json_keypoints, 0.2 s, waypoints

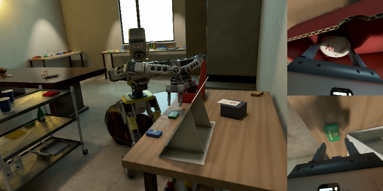R 563 13 80, 24 -24 -94, 70 71 0, 60. L 361 273 22, 33 9 -94, -27 96 0, 93. Base. Camera 1664 -579 537, -90 32 -30, 36 93 -8
{"right": {"points": [533.8, 42.1, 193.0, 534.8, -15.1, 80.2, 591.2, 41.8, 80.3]}, "left": {"points": [322.1, 261.4, 134.9, 345.8, 327.1, 22.1, 376.4, 218.3, 21.9]}, "base": [0.0, 0.0, 0.000]}

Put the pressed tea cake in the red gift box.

{"right": {"points": [533.8, 43.1, 193.0, 529.2, -19.9, 80.1, 596.9, 48.5, 80.2]}, "left": {"points": [322.0, 261.4, 134.9, 343.8, 334.3, 22.1, 378.5, 211.0, 21.9]}}
